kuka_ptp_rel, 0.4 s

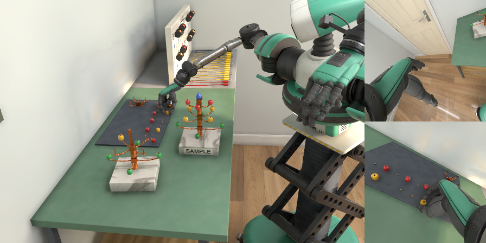R joints 90 120 -99 114 -110 34 -130, 372 -566 845, 17 20 -97, 77 -63 1, 9, tips 15 30 124, 15 64 125, 7 43 74, -10 40 66, -21 39 60. L joints 104 69 -41 121 89 -111 47, 401 269 1187, 0 0 -100, -100 0 0, 96, tips 15 12 123, 21 -106 124, 4 -106 125, -13 -107 122, -28 -104 102. Torso joints 204. Base. Camera 996 698 1537, -43 -77 -47, -86 51 -6

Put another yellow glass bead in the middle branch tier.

R: PTP_REL {A1 0.00, A2 0.03, A3 0.14, A4 0.03, A5 0.13, A6 0.12, A7 -0.09}
R: GRIP(0.0)
R: SET_thumb({thumb_x 0.1, thumb_y 2.8, thumb_z 0.0})
R: SET_index({index_x 1.2, index_y -4.3, index_z 0.1})
